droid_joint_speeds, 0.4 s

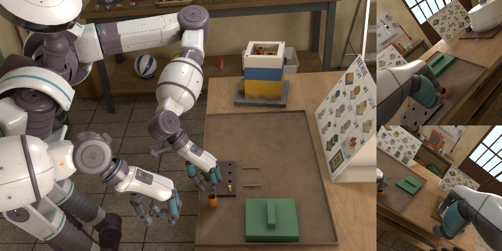R joints 88 122 -63 141 81 -54 37, 396 -499 281, -1 0 -100, 99 -13 -1, 21, tips 21 29 153, 23 86 155, 9 55 93. L joints 114 13 -113 125 34 -74 103, 516 -182 67, 8 -5 -100, -91 41 -9, 0, tips 22 -44 153, 24 -72 155, 9 -54 93. Torso joints 486. Base. Camera 516 -1236 1054, -3 82 -57, 99 -4 -10

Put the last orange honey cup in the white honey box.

[-0.01, -0.01, -0.01, 0.00, -0.01, 0.00, 0.01, 0.83, 0.000, 0.000, 0.000, 0.000, 0.000, 0.000, 0.000, 0.000, 0.000, -0.08, -0.01, -0.05, -0.05, -0.09, 0.02, 0.02, 1.00, 0.000, 0.000, 0.000, 0.000, 0.000, 0.000, 0.000, 0.000, 0.000, 0.003, 0.000, 0.000, 0.000]
